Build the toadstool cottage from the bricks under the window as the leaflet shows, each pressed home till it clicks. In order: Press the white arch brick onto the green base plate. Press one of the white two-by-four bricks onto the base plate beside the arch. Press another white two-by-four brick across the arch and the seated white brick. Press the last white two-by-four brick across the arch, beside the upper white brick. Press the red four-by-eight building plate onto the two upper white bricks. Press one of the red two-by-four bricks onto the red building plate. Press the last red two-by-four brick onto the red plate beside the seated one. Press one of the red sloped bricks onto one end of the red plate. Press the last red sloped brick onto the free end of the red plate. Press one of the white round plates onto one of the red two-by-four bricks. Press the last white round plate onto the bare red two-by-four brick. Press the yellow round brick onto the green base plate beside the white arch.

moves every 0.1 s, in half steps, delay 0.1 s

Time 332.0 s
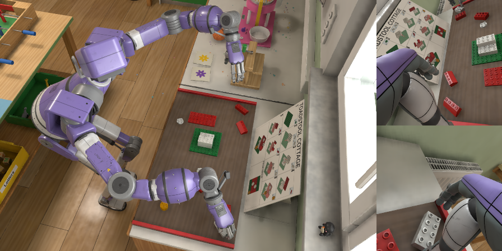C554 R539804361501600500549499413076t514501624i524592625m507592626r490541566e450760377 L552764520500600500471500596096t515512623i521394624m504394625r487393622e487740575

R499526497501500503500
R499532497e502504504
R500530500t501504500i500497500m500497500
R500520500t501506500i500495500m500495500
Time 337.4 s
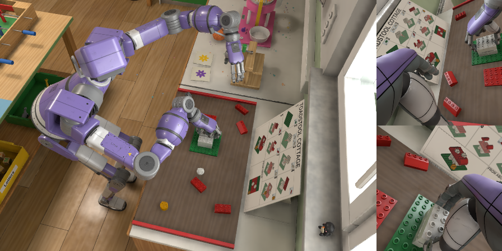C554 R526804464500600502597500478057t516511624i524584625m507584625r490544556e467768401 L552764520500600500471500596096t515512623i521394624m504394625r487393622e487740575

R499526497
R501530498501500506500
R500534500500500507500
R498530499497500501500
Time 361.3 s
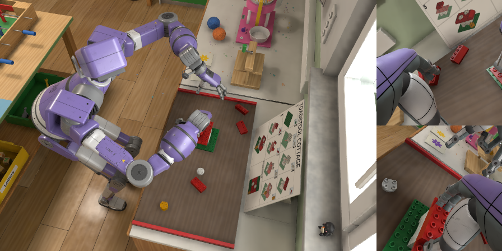C554 R518799467501600500526499596057t515511625i523583625m506583625r490543556e463765392 L530786505500600500403500524096t515512623i524395624m506394625r490460566e481750582

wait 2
R500500500t502534493i499483498m500484497 Lt500492502i500502501m500502500
Rt501514499i500494500m500494499 Lt500489502i500508501m500508500
Rt500499500i500501500m500501500 Li500511501m500512500
Rt500499500i500501500 Lt500495500i500505500m500510500
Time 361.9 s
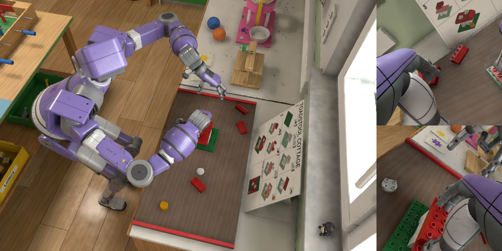C554 R518799467501600500526500596060t515509625i524584625m506584625r490543556e463765393 L530786505500600500403500524085t515502625i523403626m506402625r490460566e481750582

R500498500t500499500i500502500m500501500 Lt500497500i500503500
R500496500t500499500i500502500m500502500 Li500501500m500501500
R500488500t500495499i500505500m500505500r500499501 Lt500493501i500504500m500503500r500500499
R499482497t500492499i500508500m500510500r500498505 L501500498t499500500i500499500m501500500r500500501
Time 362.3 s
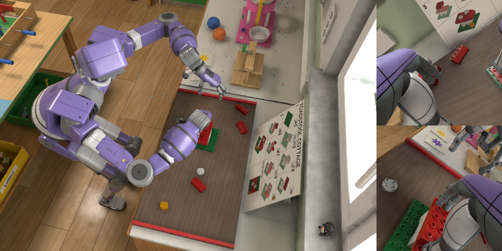C554 R518798467501600500526500596066t515506624i524587625m506587625r490543556e463764393 L530786505500600500403500524076t515498625i523407626m506408625r490460565e481750582

R495476487500502500500t500494500i500506500m500507501r500499505 L499492487500502500500t500496500i500501500m500503500r499500500
R489474471500504500500t500505501i500496500m500495501r500498509 L496486471500504500500t500502499m500499500r500500501
R480474448500506500500t500513500i500488500m500488500 L491488446500508500500t500498500i500502500m500502500r500500499
R472474430500508500500t500512500i500488500m500488500 L488494424500512500500t500503500m500499500r501500500e539496449
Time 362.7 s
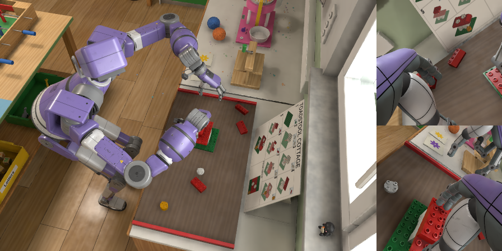C554 R516792461501600499529500596064t515508625i524586625m506587626r490540565e460762388 L530784499500600500404500527074t515497625i523407626m506409625r490460566e485750578

R466476414502510501500t500510500i500490500m500490500e444484436 L486500406500516500500t500502500m500499500e545498434
R463480408502512501500t500508500i500496500m500495499r500500499 L485506398500518500500r500500501e545502422
R461482404500512500500t500499500m500498500r500501500 L483512390500520500500e544508414
R460484405499512502500t500500499i500498500m500498500 L484512392500518500500e538508412
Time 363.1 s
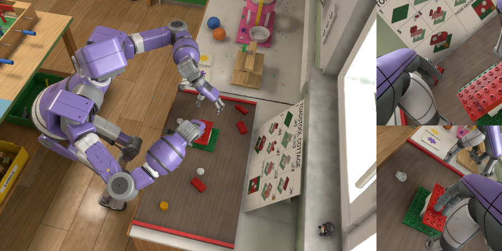C554 R508788441501600500537499593045t515517624i524578625m506578625r490540566e446760374 L526785477500600500408500539076t515499625i523408626m506408625r490460566e494750562

R462486407499512502500t501514498i499491499m500492499r500500498 L484514395500518500500e531508412
R462488407502512501500t500501500i500499500m500499500r500499500 L486516396498518499500e524508415
R463490405502510501500 L484518395498518499500e518508416
R463490405499510502500r500500501 L484518395498518499500
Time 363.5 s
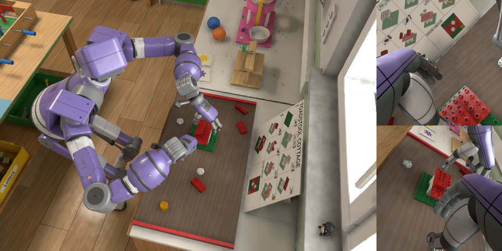C554 R500785421501600501545499589040t515520624i524575625m506575625r490540566e429757364 L523789455500600500414500551076t515499625i523408626m506408625r490460566e500752543

R461490404499512502500 L484520392498518499500
R462492407500512500500 L485522398500516500500
R462494402500512500500 L484524395500518500500e496508410
R463496405499512502500 L485524398498518499500e491506414
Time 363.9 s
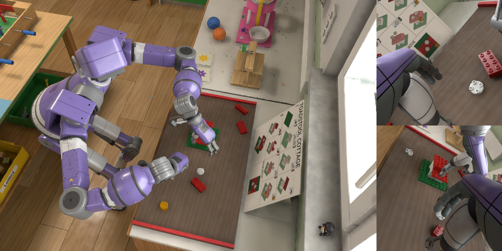C554 R492783400501600500553499585044t515517624i524576625m506576625r490540566e413753359 L520793432499600501421499562076t515499625i523408626m506408625r490460566e501754522

R462500407499512502500 L487526402498516499500e486508418
R464502410500512500500 L488530410498514499500e482510420
R467504420500510500500 L488528424498512499500
R473508433500508500500 L492526441498510499500e483502450
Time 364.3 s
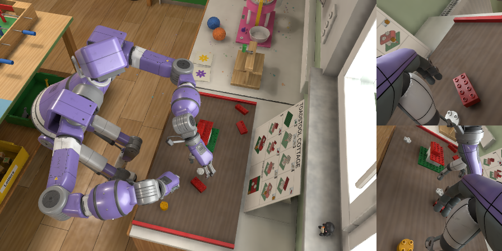C554 R484783381501600500560499580044t515517624i524576625m506576625r490540566e400748358 L517799412500600500429500570076t515499625i523408626m506408625r490460566e497756505

R482514452499506502500 L495524461500508500500e489488466
R486518467499504502500 L498520477
R492512483 L500512490
hold
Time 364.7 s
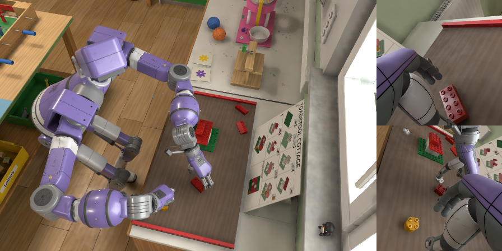C554 R481786373500600500562500578044t515517624i524576625m506576625r490540566e396747358 L516804406500600501431499573076t515499625i523408626m506408625r490460566e495755500

hold
hold
hold
L501514498498502499500
L501528496
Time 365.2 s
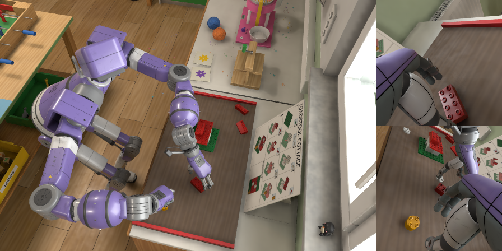C554 R481786373500600500562500578044t515517624i524576625m506576625r490540566e396747358 L516804406500600500431500573076t515499625i523408626m506408625r490460566e495756500

L499534497
L498532499t500498500i500502500m500503500
L502522501t500496500i500504500m500505500
L503512499t500496500m500505500
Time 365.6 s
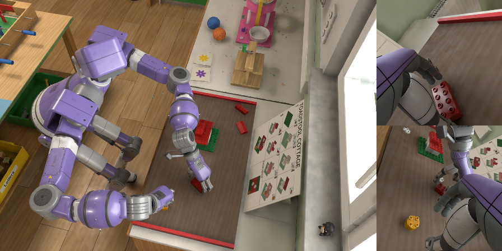C554 R481786373500600500562500578044t515517624i524576625m506576625r490540566e396747358 L516811406500600500432500573074t515498625i523409626m506410625r490460566e494759500

L500506500t500496500i500504500m500505500
Lt500496500i500504500m500505500
Lt500496500i500504500m500505500
L500500500499500502500t500496500i500504500m500505500
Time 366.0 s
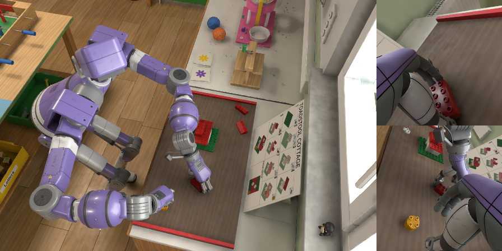C554 R481786373500600500562500578044t515517624i524576625m506576625r490540566e396747358 L516812406500600500432500573063t515493625i523414626m506416625r490460566e494760500

Lt500501500i500504500m501500500
L502498501i500504500m500499500
L501486506500504500500t500492500i500502500m500504499r500500499
L504472512500508500500t501474497i499509499m499512497r500500497
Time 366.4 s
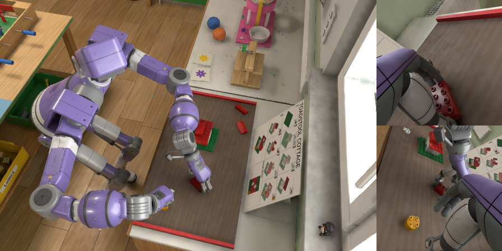C554 R481786373500600500562500578044t515517624i524576625m506576625r490540566e396747358 L516811406500600499432500574062t515494625i524418626m506416626r490460566e494759500

R500500500 L509460530500514500500t503461492i499516498m499518496
L514452548500522500500t503459490i499519497m500520495r500500497e524470557
L517452560500530500500t503459489i499522496m500522494r500500497
L517458567500534500500r500500497
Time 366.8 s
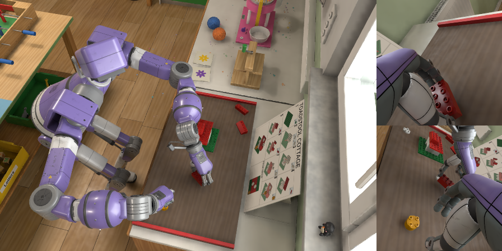C554 R481786373500600500562500578044t515517624i524576625m506576625r490540566e396747358 L518802414500600499443501582057t515490624i524417626m507418625r490460563e499754511

L516464569502536501500r500500497
L518468570502536501500r500499497
L518472570500536500500
L517476572500536500500r500499498
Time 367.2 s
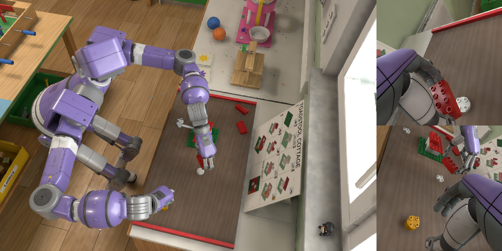C554 R481786373500600500562500578044t515517624i524576625m506576625r490540566e396747358 L522795428500600500466500594057t515490624i524418625m507418625r490459559e501753527

R500500500 L516480569502536501500
L516482569502536501500e498494549
L516486569502536501500r500499499
L515490571500536500500
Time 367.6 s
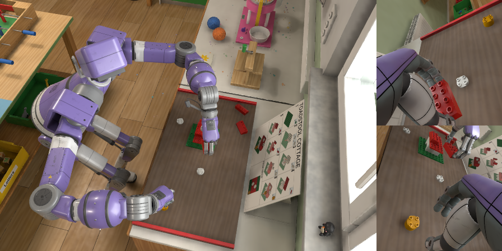C554 R481786373500600500562500578044t515517624i524576625m506576625r490540566e396747358 L525790444500600500492500600057t515490624i524418625m507418625r490458557e501752538

L511498570500534500500
L511506570502534501500
L507516561502530501500
L502526550500524500500
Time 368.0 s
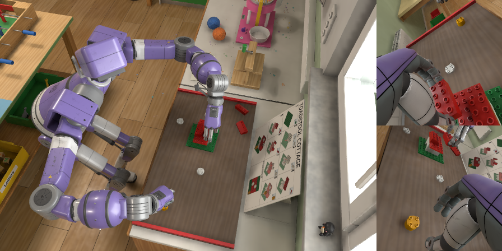C554 R481786373500600500562500578044t515517624i524576625m506576625r490540566e396747358 L528790459500600500518500598057t515490624i524418625m507418625r490457556e499755545

L496528531501514498500
L494526515502508501500
L497514505
hold
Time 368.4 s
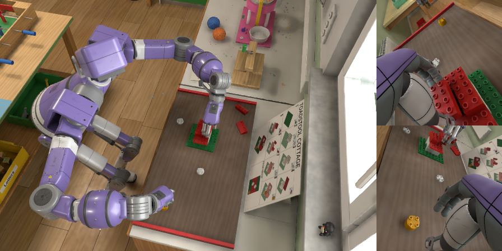C554 R481786373500600500562500578044t515517624i524576625m506576625r490540566e396747358 L527796465499600500527500596057t515490624i524418625m507418625r490457556e498758548

hold
L497506498499500497500t504459490r500499499
L493510496e498498506
L494510498
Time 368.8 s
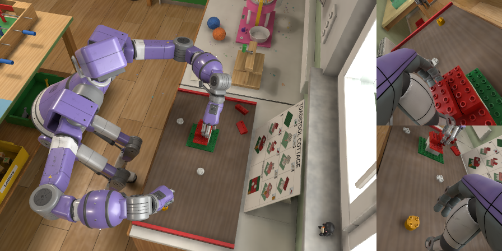C554 R481786373500600500562500578044t515517624i524576625m506576625r490540566e396747358 L527797464501600500527500596057t515490624i524418625m507418625r490457556e498758549

L497504501
L499506502
hold
L500504500
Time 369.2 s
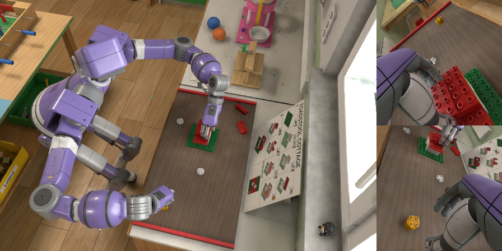C554 R481786373500600500562500578044t515517624i524576625m506576625r490540566e396747358 L526798464501600500527500596057t516490624i524418625m507418625r490456555e498758549

L502502501
L499502502
L497502501
L498502499
L501504498
L501510498
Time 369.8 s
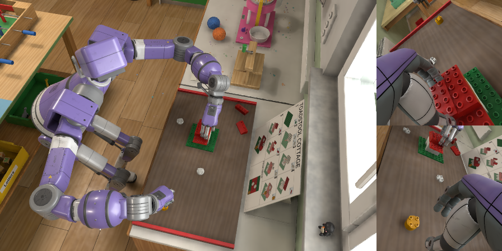C554 R481786373500600500562500578044t515517624i524576625m506576625r490540566e396747358 L526798464501600500527500596057t515491624i524418625m507418625r490456555e498758549

L500516500
L500522500
L500526500
L500530500506500499500
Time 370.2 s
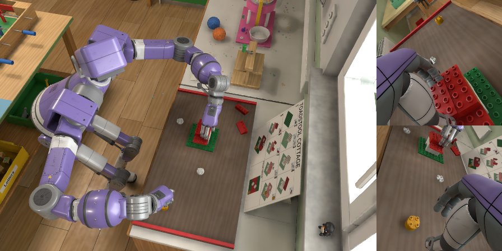C554 R481786373500600500562500578044t515517624i524576625m506576625r490540566e396747358 L526799464501600499527500596057t515491624i524419625m507419624r490456555e498759549

L500530500
L500530500499500502500
L501528503492500504500
L501520503496500502500
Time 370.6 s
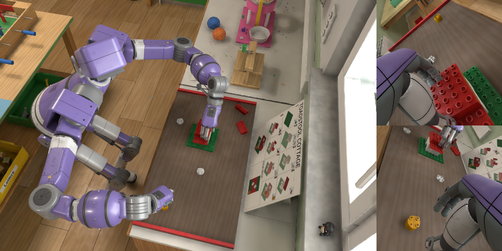C554 R481786373500600500562500578044t515517624i524576625m506576625r490540566e396747358 L526799464501600499527501596057t515492624i524420625m507420624r490456555e497760549

L501512503504500501500
L500506500
L500502500
hold
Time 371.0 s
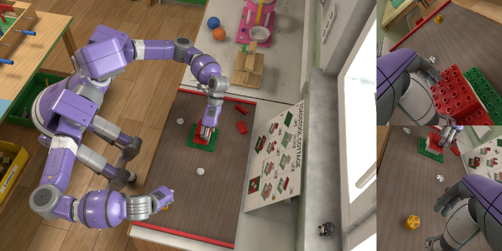C554 R481786373500600500562500578044t515517624i524576625m506576625r490540566e396747358 L526799464501600499527500596057t515492624i524420625m507420624r490456555e498759549

L499502502
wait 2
L500500500t502467494i499515498m499515497
Lt500489500i500505500m500505500
Lt500501500i500499500m500499500
Lt500501500i500499500
L502498501t500501500i500498500m500499500
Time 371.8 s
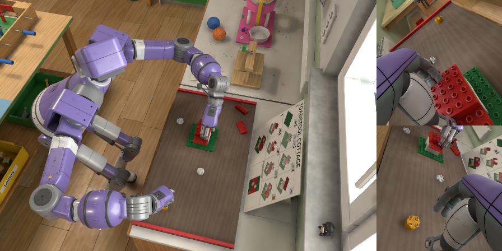C554 R481786373500600500562500578044t515517624i524576625m506576625r490540566e396747358 L526799464501600499527501596061t515494624i524418625m507418624r490456555e498759549

L502496501t500501500i500498500m500498500
L500490500t500505499i500495500m500495500r500501502
L500482500t500506500i500491500m500489500r500501505
L508476503500496500500t500504500i500494500m500492500r500501505
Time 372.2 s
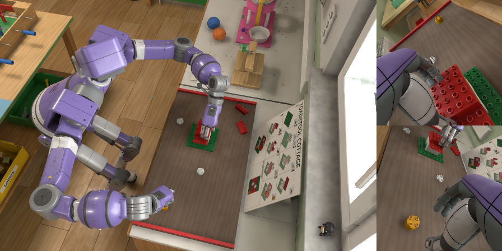C554 R481786373500600500562500578044t515517624i524576625m506576625r490540566e396747358 L526798464501600500527500596069t515497624i524413625m507414625r490457557e498758549

L519474508500492500500t500500501m500497500r500501505
L542480516500484500500t500499500i500499500r500501505
L564488524500476500500m500500501r500501504e503480502
L576500527500470500500r500501503
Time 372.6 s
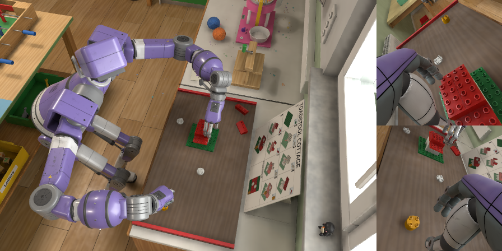C554 R481786373500600500562500578044t515517624i524576625m506576625r490540566e396747358 L532793467501600500519500598076t515499624i524408625m507408625r490459564e498755549

L582510532500466500500
L584518533500466500500
L582522532500466500500
L577528528501468498500
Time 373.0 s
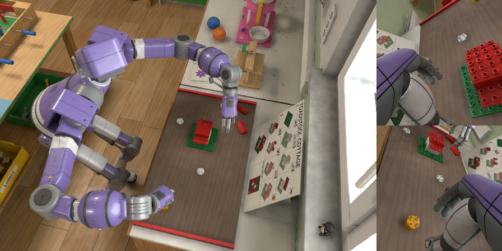C554 R481786373500600500562500578044t515517624i524576625m506576625r490540566e396747358 L550795473500600500494500600076t515499624i524408625m507407626r490460566e499755547

L571530527501472498500
L556528521500478500500
L545526516500482500500
L531524511501488498500
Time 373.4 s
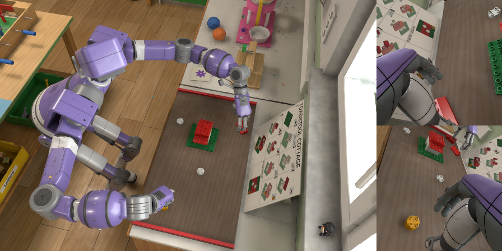C554 R481786373500600500562500578044t515517624i524576625m506576625r490540566e396747358 L564801479499600500475500597076t515499624i524408625m507407626r490460566e500757542

L519520508501492498500
L508512503
hold
hold
